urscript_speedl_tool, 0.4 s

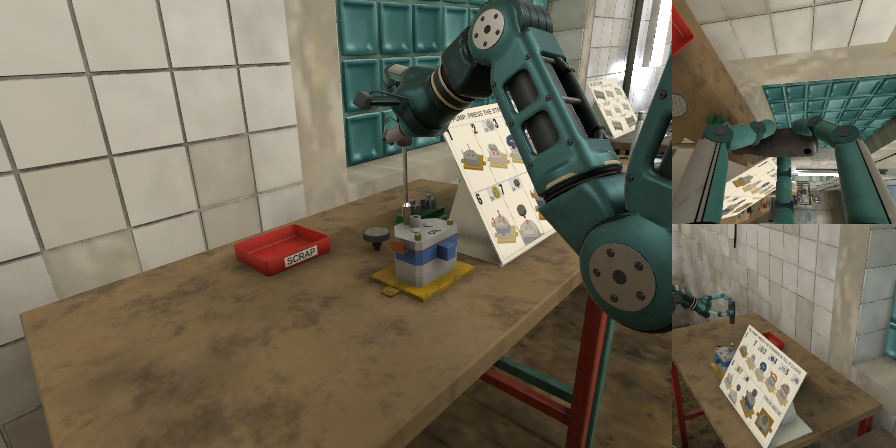R 96 51 681, -21 9 97, 55 -81 19, 31, tips 0 -20 150, 18 10 150, -26 15 150. Base. Camera 346, -3 34 94, 100 8 0

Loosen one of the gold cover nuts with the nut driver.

speedl(in_tool([-0.004, 0.005, 0.011, -0.89, -1.24, 0.14]), a=5)
rq_move(228)
set_thumb([0.000, 0.000, 0.000])
set_index([0.000, 0.000, 0.000])
set_middle([0.000, 0.000, 0.000])
set_base([0.000, 0.000, 0.000])
